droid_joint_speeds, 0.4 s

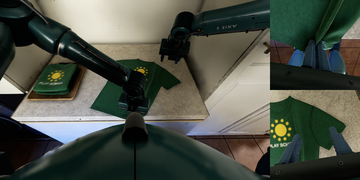R joints 113 31 -123 98 -99 62 -98, 559 -167 1029, 41 -9 -91, -23 -97 0, 58. L joints 103 7 -123 112 90 -58 89, 327 5 911, 1 2 -100, -22 -97 -2, 3. Torso joints 451. Base. Head 0 52. Camera 104 0 1372, 62 0 -79, 0 -100 0

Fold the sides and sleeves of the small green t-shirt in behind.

[-0.28, -0.32, 0.02, -0.62, 0.07, -0.06, -0.08, 0.48, 0.00, 0.00, 0.00, 0.00, 0.00, 0.00, 0.00, 1.00, -0.001, 0.000, 0.000, 0.000, 0.00, 0.00]
